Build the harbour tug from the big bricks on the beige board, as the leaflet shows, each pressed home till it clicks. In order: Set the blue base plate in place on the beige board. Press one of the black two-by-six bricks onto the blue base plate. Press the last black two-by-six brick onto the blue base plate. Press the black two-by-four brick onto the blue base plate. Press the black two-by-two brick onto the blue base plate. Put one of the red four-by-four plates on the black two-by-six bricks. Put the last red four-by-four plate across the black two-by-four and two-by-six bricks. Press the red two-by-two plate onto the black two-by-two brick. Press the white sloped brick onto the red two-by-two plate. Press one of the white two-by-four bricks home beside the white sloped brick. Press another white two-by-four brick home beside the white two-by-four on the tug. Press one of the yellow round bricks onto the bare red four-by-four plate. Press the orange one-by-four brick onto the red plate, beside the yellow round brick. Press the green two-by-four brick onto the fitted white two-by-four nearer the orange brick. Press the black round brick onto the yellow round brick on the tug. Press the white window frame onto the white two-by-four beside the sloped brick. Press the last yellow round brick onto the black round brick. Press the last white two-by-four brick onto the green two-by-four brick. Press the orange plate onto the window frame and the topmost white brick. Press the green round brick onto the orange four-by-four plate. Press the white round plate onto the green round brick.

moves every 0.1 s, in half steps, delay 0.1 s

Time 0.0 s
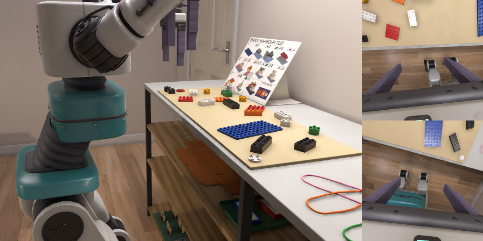C517 R501518480500600500540500408128e520465409 L494538558500600500540500408128e433483601

hold
B500500503
B500500510
B500500519
B500500529
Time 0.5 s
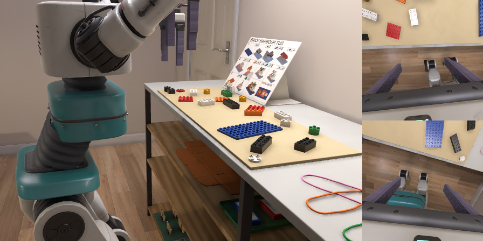C517 R500518481500600500542500409128e521465410 L492538560500600500542500409128e431483601

L499500502 B500500539
R499500502 B500500547
B500500554
B500500561
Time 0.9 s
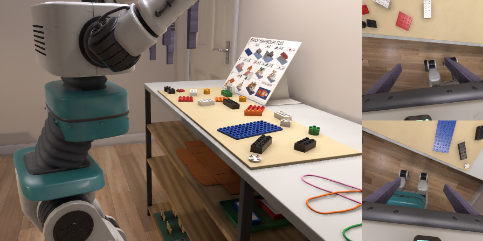C517 R499518491500600500553500415128e528465421 L480538568500600500553500415128e416483601

L497500500 B500500567
B500500572
B500500575
B500500578
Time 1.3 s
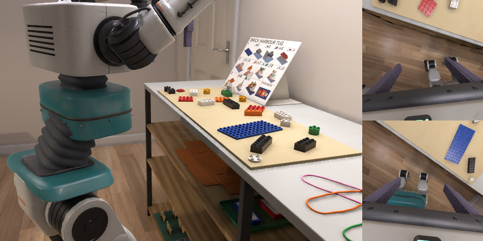C517 R493518506500600500570500428128e536465443 L458538577500600500570500429128e390483597

B500500579
B500500579
B500500578
R500500500 B500500576
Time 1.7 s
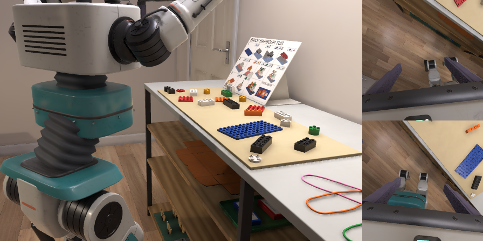C517 R483518522500600500585500447128e539465471 L432538582500600500585500448128e361483585

B500500572
B500500567
B500500561
B500500555
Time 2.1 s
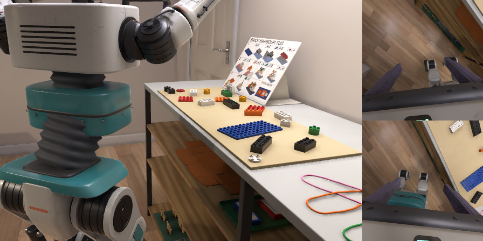C517 R472518532500600500594500465128e537465497 L411538582500600500594500465128e338483568

B500500547
L502500500 B500500538
B500500530
R502500500 L502500502 B500500521
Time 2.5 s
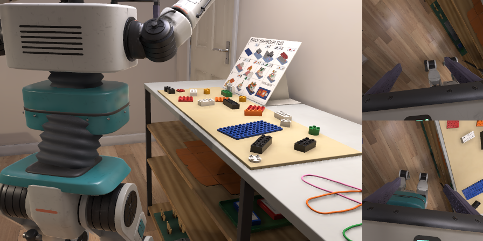C517 R463518538500600500598500479128e532465513 L395538578500600500598500479128e324483554

B500500511
R502500500 L502500500 B503500502
B513500499
B526500500
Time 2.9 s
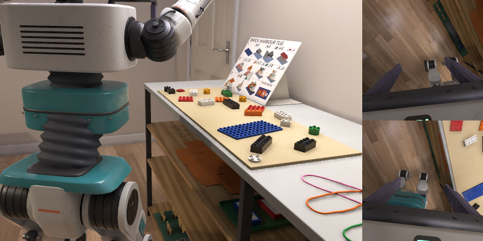C517 R460517540500600500599500483128e530465518 L391538578500600500599500483128e322483551

B539500501
B550500500
B557500500
B560500501
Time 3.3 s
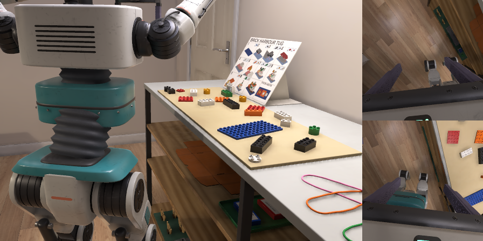C517 R463517556500600500599500483128e533465533 L394538593500600500599500483128e324483566

B559500501
B555500500
B549500500
B539500501
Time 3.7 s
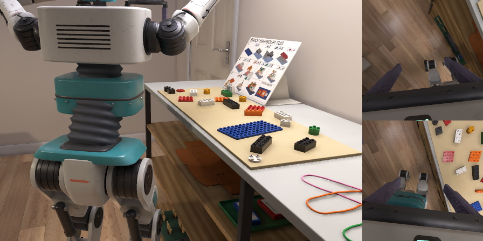C517 R468518584500600500599500483128e538465559 L398538622500600500599500483128e329483592

B527500501
B513500500
B503500497
B499500491
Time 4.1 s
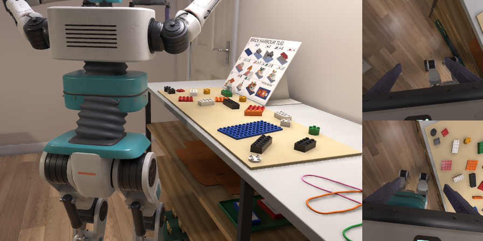C517 R469518595500600500599500483128e540465572 L400538632500600500599500483128e331483604

B499500482
B500500473
R502500500 L502500502 B500500464
B500500457
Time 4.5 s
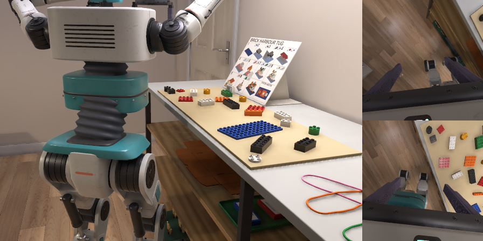C517 R474518592500600500597500477128e542465566 L407538633500600500597500477128e335483609

B501500450
B501500443
B500500436
L502500500 B500500431
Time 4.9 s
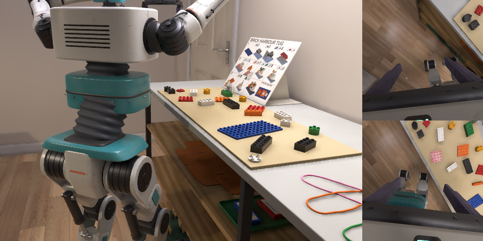C517 R484518584500600500592500461128e547465549 L425538636500600500592500462128e349483623

R501500497 B500500427
B500500424
B500500421
B500500420
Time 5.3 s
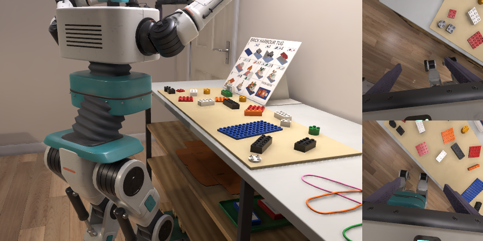C517 R496518571500600500581500441128e549465523 L450538636500600500581500442128e373483640

B500500420
B500500421
B500500422
B500500424
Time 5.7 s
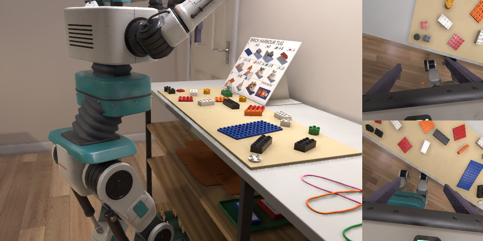C517 R505518555500600500564500423128e545465495 L476538628500600500564500423128e402483652

B500500428
B500500433
B500500438
B500500444
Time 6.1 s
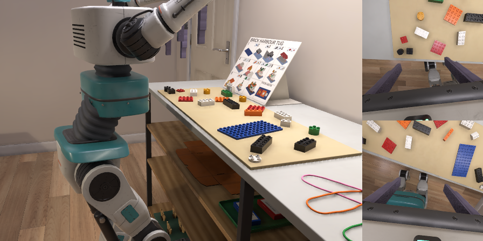C517 R509518540500600500548500412128e535465471 L495538618500600500548500412128e431482655

B500500451
R499500502 B500500459
L499500502 B500500467
B500500475
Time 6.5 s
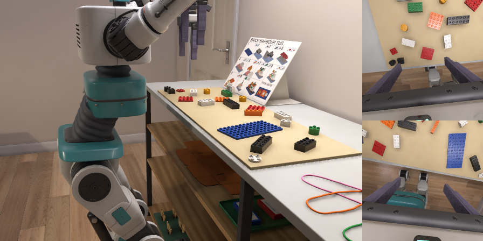C517 R510518528500600500533500406128e525465456 L510538607500600500533500406128e451482654

B500500484
L497500501 B500500493
hold
R499500502
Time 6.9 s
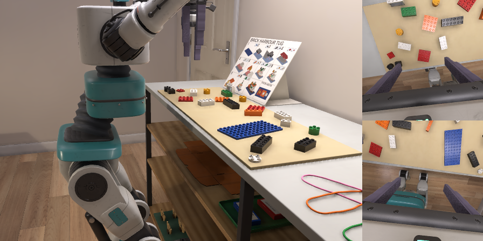C517 R510518525500600500529500404128e521465452 L513538603500600500529500404128e458483653

hold
hold
R515500491500498500500 L510492493500510500500
R533504480500496500481 L520486485500522500460
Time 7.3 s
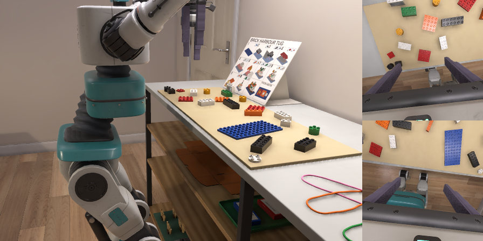C517 R510518525500600500529500404128e521465452 L512538604500600500529500404128e457483653

R557532466500492500500 L535500474500540500460
R573562458500490500500 L548520466500554500460
R578578456500488500500 L554532461500560500500
R577582455500488500500 L557538460500562500460e558512467
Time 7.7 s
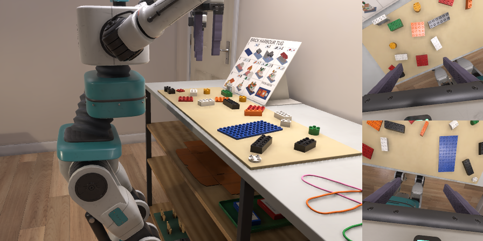C517 R524527517499600500535500406120e524473445 L521539597500600500495500400110e465483649

R575582454501490498500 L557542460500562500460e555514465
R576584457499490497500 L556544461501562498460
R575586459499490497500e499548467 L554544461499564497463
R573586458501490498500e496542470 L554546461499564497500
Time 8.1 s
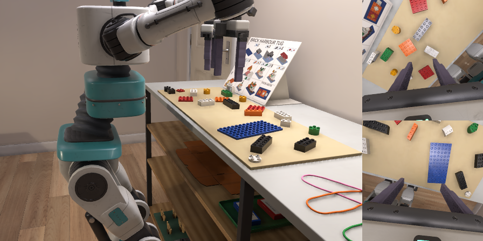C517 R538543508499600500542500409109e527487435 L532547590499600500455500411061e479487641

R568582460501490498500 L555548459501562498500
R562576464499492497500 L556550461501562498500
R544562474499494497500 L554550462498560499500
R529542484500496500500 L548546466498554499500
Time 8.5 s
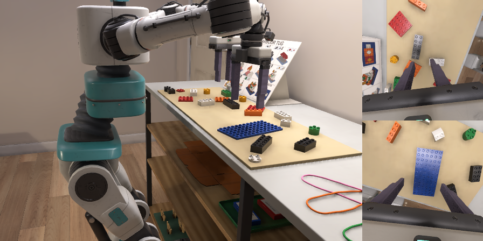C517 R554563499500600500549500413109e526496430 L546559580499600500415499447046e490493632

R514520493 L535538474501540498500e523518467
R505506498 L524528484501528498500
L512516492499514497500
hold
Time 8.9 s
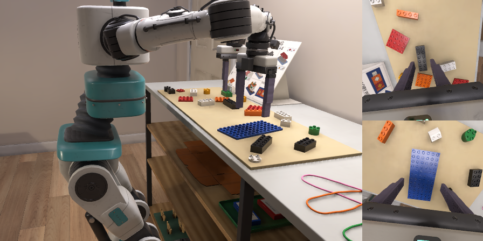C517 R557568497499600500551500414109e526499429 L553567575499600500404499472046e496499624

hold
L500498500500500500500
hold
hold
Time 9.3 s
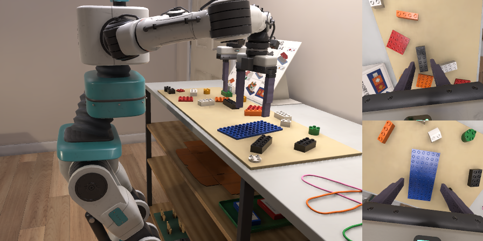C517 R557567497500600500551500414109e526499429 L553567575500600500404500473046e496499624

R499524502
R500548504
R501554503
R502548501
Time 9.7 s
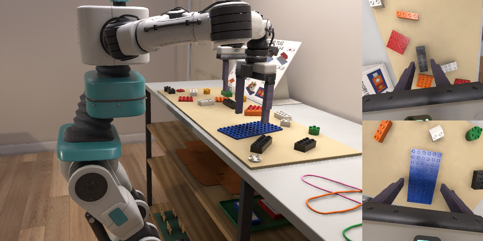C517 R557573498499600500550500414109e527501429 L553567575500600500404500473046e496499624

R500536500501500498500
R500524500501500498468e500502500
R498512499
hold
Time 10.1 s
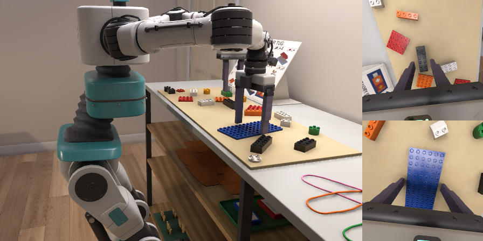C517 R557581498500600500550500414107e528504429 L553567575500600500404500473046e496499624

hold
hold
hold
R501496503500498500500
R495480511500492500500
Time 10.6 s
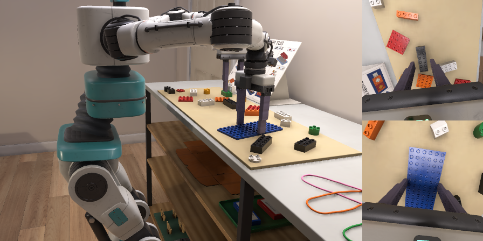C517 R557581498500600500551500414089e527503429 L553567575500600500404500473046e496499624

R485462524500482500500
R469458550500464500500
R454462574500448500500
R447472586500440500500e530478566
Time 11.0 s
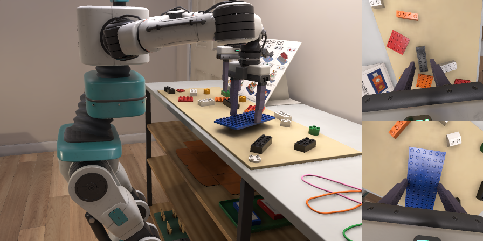C517 R552574506500600500567500426089e529501433 L553567575500600500404500473046e496499624

R445482590500438500500e530480572
R445492590500438500500e528486580
R446500588500438500500
R448514584502440501500
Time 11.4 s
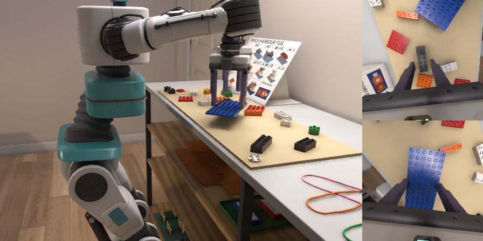C517 R540570525501600499594499465089e536497449 L553567575500600500404500473046e496499624

R454526576502446501500
R469532552502464501500
R484536526502482501500
R494532508502492501500
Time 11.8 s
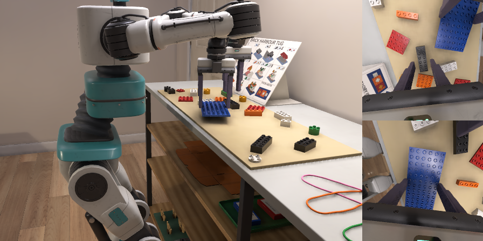C517 R532576539500600500600500499089e540499465 L553567575500600500404500473046e496499624

R499524502
R500516500
R500508500
hold
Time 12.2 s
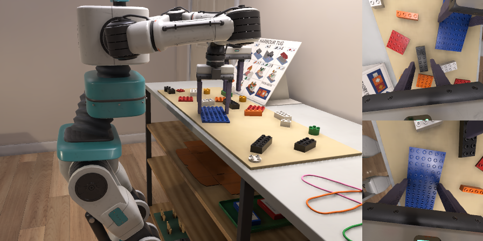C517 R531581540500600500600500501089e540503466 L553567575500600500404500473046e496499624

hold
L501518503
L500538504
L501544503
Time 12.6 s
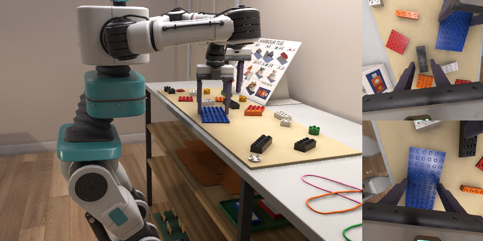C517 R531581540500600500600500501089e540503466 L553569575500600500404500472046e496500624

L502538501
L500528500
R500500500500500500513 L500518500500500500468
L500508500
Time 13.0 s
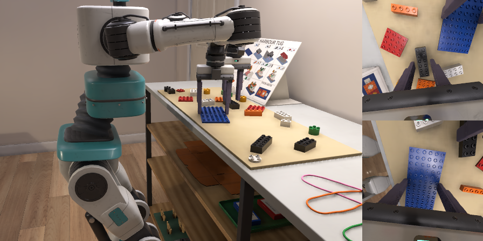C517 R531581540500600500600500501089e540503466 L553577575500600500404500473046e496504624

hold
hold
hold
hold
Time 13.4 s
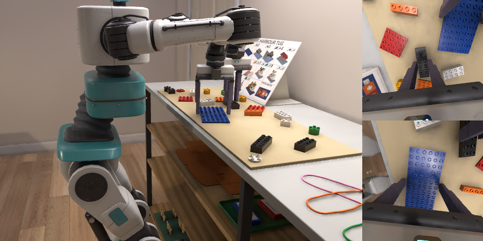C517 R531581540500600500600500501102e540503466 L553578575500600500404500473025e497505624

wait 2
R501496498 L498496499
R502476495500498500500e497482492 L492480492500502500500
R505458483500494500508e494472480 L480462480500506500500
R517454446500480500500 L455462454501514498500e496470498
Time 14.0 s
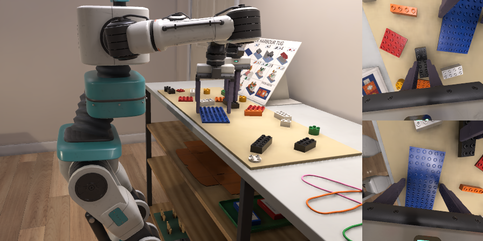C517 R532580540500600500600500501102e540501465 L553577575500600500404500473025e496504624

R529462410500468500500 L433472429500520500500e500470491
R536472393500462500500 L421488415501522503500
R538482390498458499500 L423500418499524502500
R537488387498458499500 L436508432499520502500
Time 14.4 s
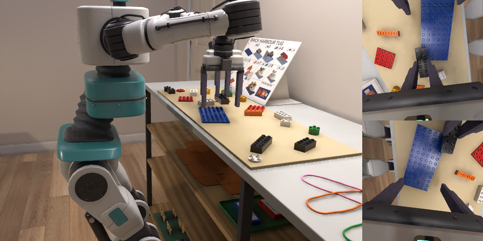C517 R536571526500600501598500519110e536498447 L542570563501600500401501484025e497498622

R536492387497458501500 L451510448499514502500
R539494386497458501500e446514415 L469512467499508502500
R538496388498456499500e441512421 L485510485500504500500
R538498388498456499500e439516430 L493506495
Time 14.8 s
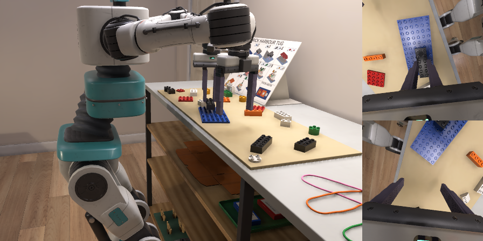C517 R546568498500600501585500552110e524502425 L528572549500600500400500498025e499499618

R538502388498458499500e440518439
R536504393498460499500e444516449
R532506403498464499500
R524508425498472499500
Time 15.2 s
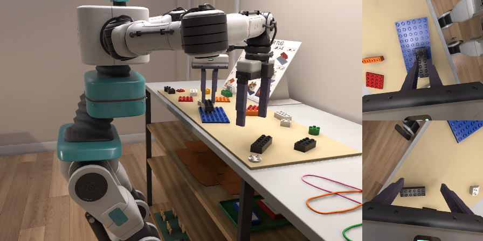C517 R554569473500600501564499577110e511506411 L527573548500600500400500498025e499499617

R517508451498480499500
R509504475
R503502493500496500500
hold
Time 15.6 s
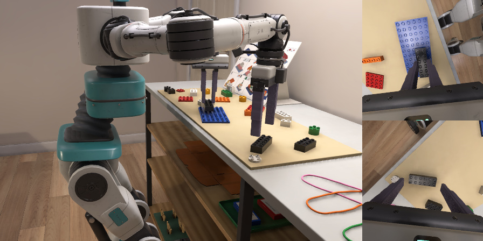C517 R558570461500600500552500585110e505508407 L527573548500600500400500498025e499499617

hold
hold
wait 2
R501500503
hold
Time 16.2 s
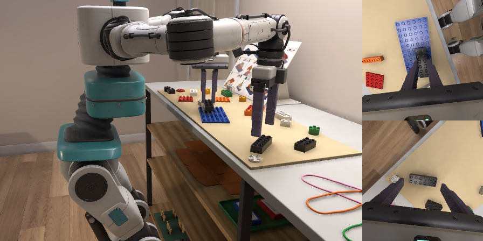C517 R558570461500600500551500586110e505508407 L527573548500600500400500498025e499499617

hold
hold
L500506500
L498514499498502499500
L499516497
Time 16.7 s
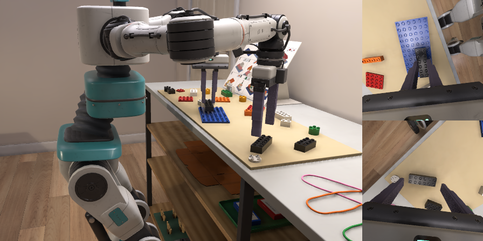C517 R558570462500600500551500586110e506508407 L527573548500600500400500498025e499500617

L500512500500500500500
L500512500
L500516500
R500500500 L500528500
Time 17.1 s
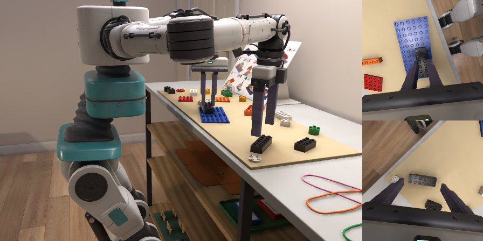C517 R558570462500600500551500586110e506508407 L527576548500600500400500499025e499501617

L500540500
L500540500
hold
hold
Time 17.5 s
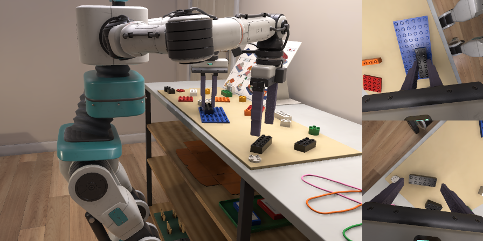C517 R557570462500600500551499586110e506508407 L527577548501600500400501499025e499502617

R504524502 L500516500e500500500
R504542502 L500502500
R502538501 L500500500
R500524500500500500468 L500500500499500502513
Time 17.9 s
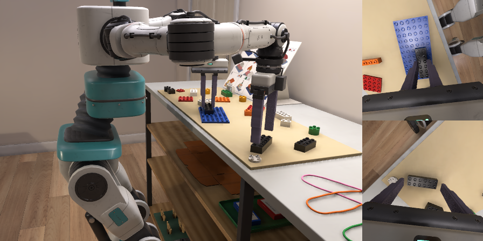C517 R558576462500600500551500586110e506509407 L527577548500600500400500499025e499501617

R500512500
hold
hold
hold
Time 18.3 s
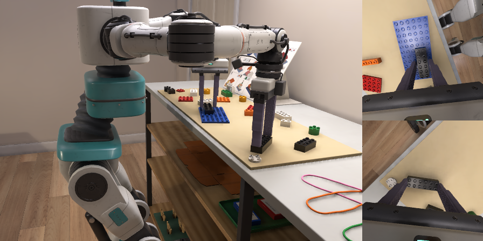C517 R558578462500600500551500586089e506509407 L527577548500600500400500499038e499501617

hold
R498496504 L499494502
R495480517500498500500 L496472509
R489464539500492500500 L490450522500498500508
R481460577498486499500 L475450561500494500500
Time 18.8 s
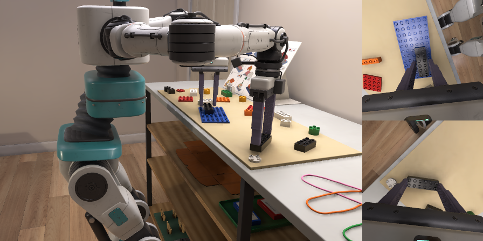C517 R557577462500600500551500586088e506509408 L527576548500600500400500499038e499500618

R473468611500480500500e559474550 L459460598500490500500e443476591
R469478626500478500500e568470565 L450476618500490500500e424482604
R468484628500478500500 L447488621502490501500
R466490627502476501500 L447494621501490503500
